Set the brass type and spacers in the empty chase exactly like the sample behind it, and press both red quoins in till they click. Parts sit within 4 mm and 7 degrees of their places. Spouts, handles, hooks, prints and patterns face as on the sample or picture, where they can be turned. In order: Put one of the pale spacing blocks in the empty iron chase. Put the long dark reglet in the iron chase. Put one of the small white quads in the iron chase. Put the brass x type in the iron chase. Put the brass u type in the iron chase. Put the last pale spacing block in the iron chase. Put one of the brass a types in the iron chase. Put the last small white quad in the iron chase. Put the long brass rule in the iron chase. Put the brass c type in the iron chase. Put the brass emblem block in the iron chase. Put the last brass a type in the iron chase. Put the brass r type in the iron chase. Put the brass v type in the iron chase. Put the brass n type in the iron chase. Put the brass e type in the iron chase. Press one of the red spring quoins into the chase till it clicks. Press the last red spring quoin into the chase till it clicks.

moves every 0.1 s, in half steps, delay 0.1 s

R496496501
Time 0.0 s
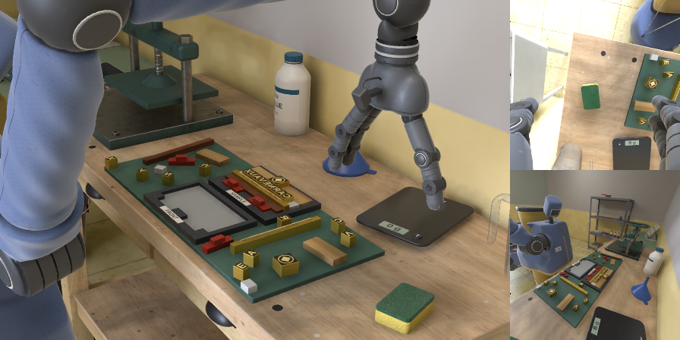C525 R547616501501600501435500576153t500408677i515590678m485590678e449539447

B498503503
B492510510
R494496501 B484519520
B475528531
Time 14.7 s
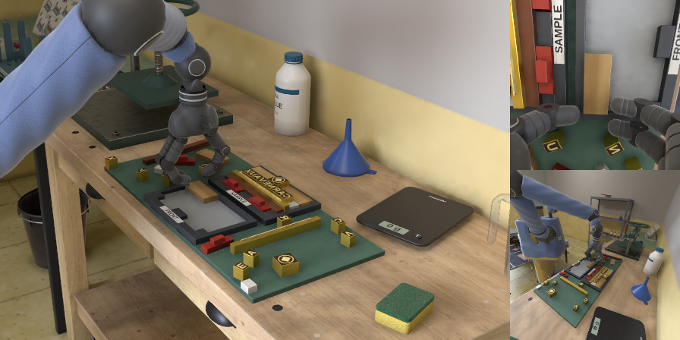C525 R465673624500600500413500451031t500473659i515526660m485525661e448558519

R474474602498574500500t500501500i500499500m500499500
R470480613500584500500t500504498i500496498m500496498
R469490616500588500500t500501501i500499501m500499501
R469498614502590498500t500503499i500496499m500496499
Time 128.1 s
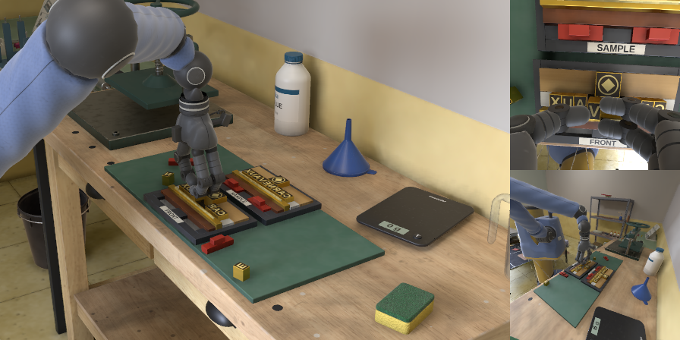C525 R469673601501600504554503416011t500482659i515515660m485515660e444561492

R494506501
R494504501
hold
hold
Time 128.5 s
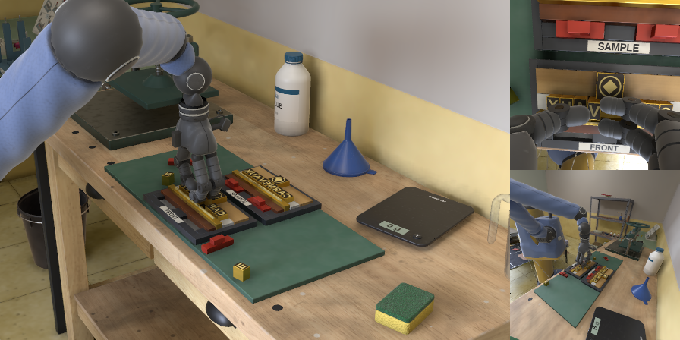C525 R468675602501600505554503416011t500482659i515515660m485515660e444562493

hold
Rt500507496i500495498m500495498
R498498500t500501500i500499500m500499500
Rt500498500i500502500m500502500
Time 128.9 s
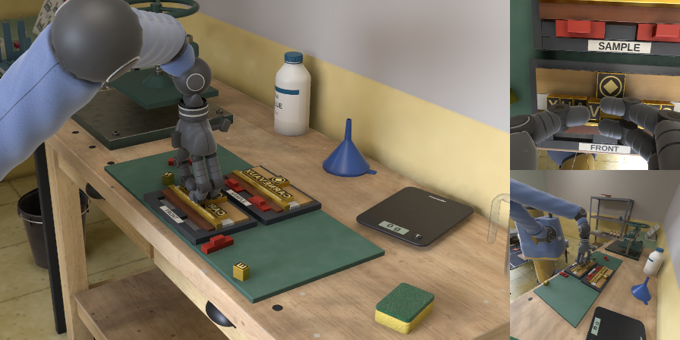C525 R468675602501600505554503416011t500482660i515515661m485515661e444562493

Rt500499500i500501500m500501500
R496494499t500498500i500502500m500502500
R494490501500498500500t500496500i500505500m500505500
R487484515500490500500t500497499
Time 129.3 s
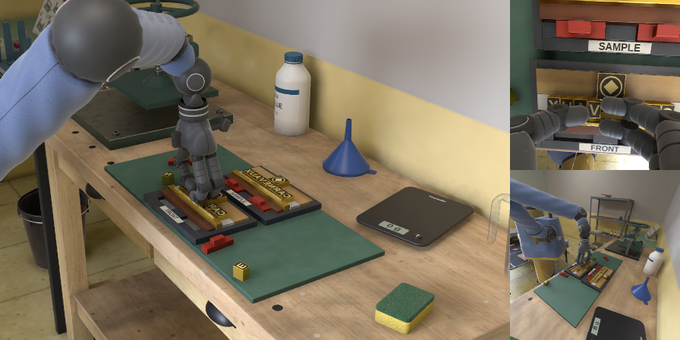C525 R468674602501600505554503416015t500480660i515517661m485517660e444562493

R475478536498478500500
R458476567496464499500e503478567
R442480589496452499500e518490586
R440494596496446501500i500500499e531506591
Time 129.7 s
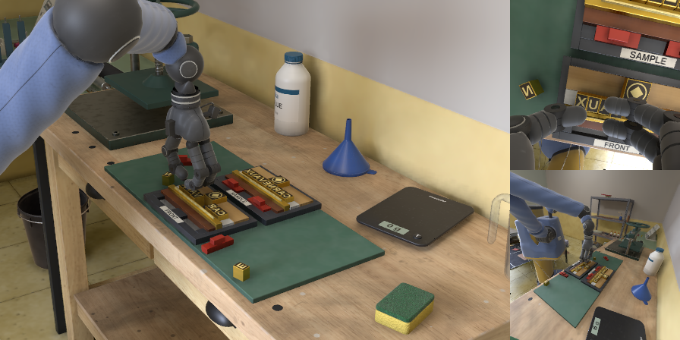C525 R461670614501600502573501431021t500478659i515521661m485521661e444557506

R444504589498448500500e533510589
R454510570498458500500e523508575
R464508551500470502500e523514554
R476506530500482502500e525524529
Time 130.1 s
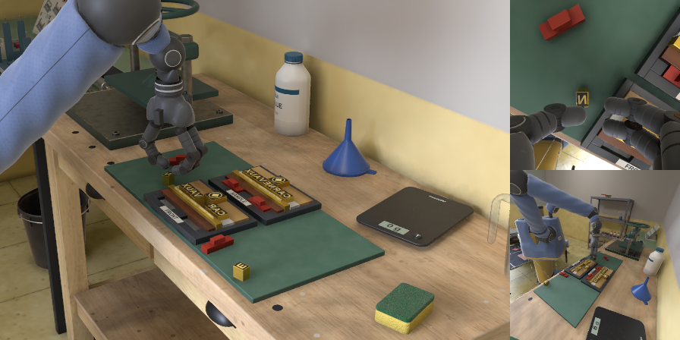C525 R451672629501600499590499456021t500478659i515521660m485521660e448557523

R489502515e525526511
R495500503e519520502
R496500501
hold
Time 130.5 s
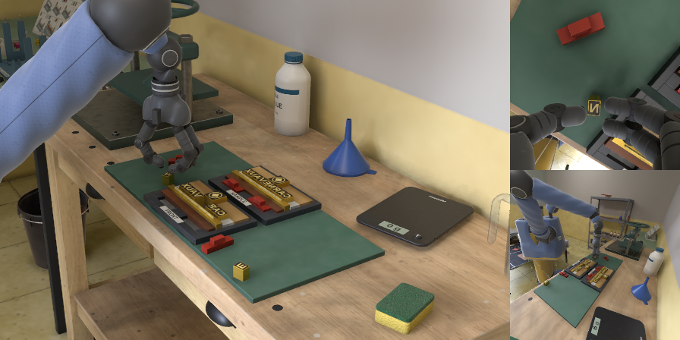C525 R450673632500600500591500459021t500478659i515521660m485521660e451560524

hold
hold
R498498498500498500500
hold
hold
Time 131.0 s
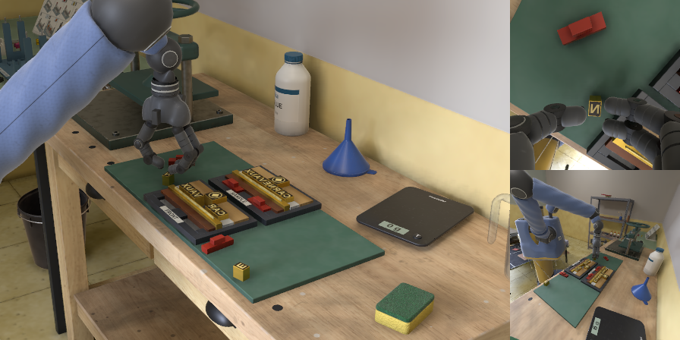C525 R450673632500600500592500460021t500478659i515521660m485521660e451561524

R497504497
R497512495500502500500
R497516495
R497514497t500504500i500496500m500495499
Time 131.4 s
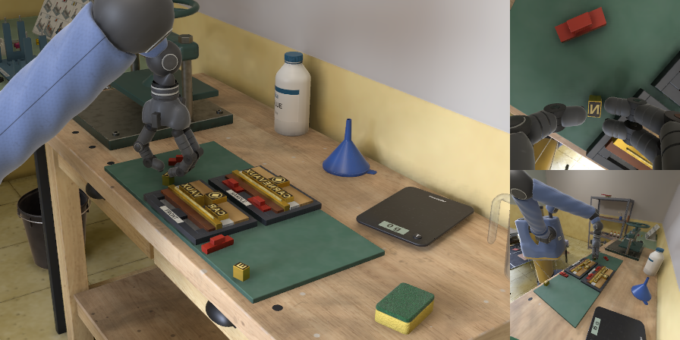C525 R450675631500600500591500459021t500478659i515521660m485521660e452561524

R496510499t500505500i500495500
R496506499m500495500
Rt500500501i500495500m500495500
Rt500498500i500499500m500501500
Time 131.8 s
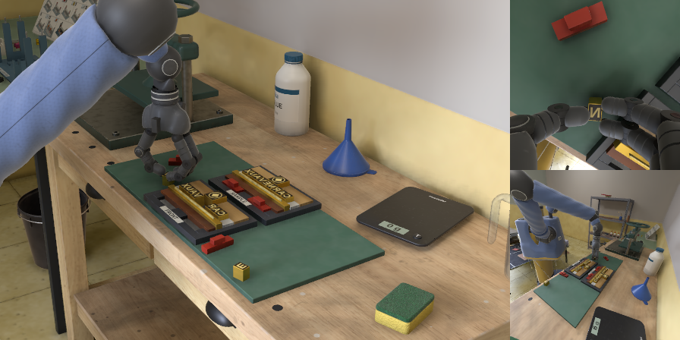C525 R450678631500600500591500459012t500482659i515517660m485516660e453562525

R498498498t500501499i500498499m500499499
R498496498
R498492498t500503499i500498499m500497499
R498490498
